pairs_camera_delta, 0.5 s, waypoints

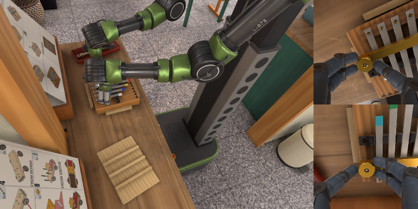R -279 -176 982, -11 58 81, 39 77 -50, 25, tips 0 -22 145, 12 20 146, -12 21 146. L -208 -30 886, -11 59 80, 11 -79 60, 25, tips 0 22 145, 12 -21 146, -12 -20 146. Base. Camera 808, 12 -58 -81

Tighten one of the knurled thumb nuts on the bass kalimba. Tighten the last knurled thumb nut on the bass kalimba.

R: position x=-2 y=-1 z=-2 rotation rx=+6.9 ry=-35.0 rz=-48.0 grip=+9 thumb thumb_x=+0 thumb_y=-4 thumb_z=+1 index index_x=+0 index_y=+5 index_z=+0 middle middle_x=+0 middle_y=+4 middle_z=+1 | L: rotation rx=+7.3 ry=-34.8 rz=-47.7 grip=+9 thumb thumb_x=+0 thumb_y=+4 thumb_z=+1 index index_x=+0 index_y=-5 index_z=+1 middle middle_x=+0 middle_y=-4 middle_z=+1 | base forward=+0 left=+0 turn_left=+0.0
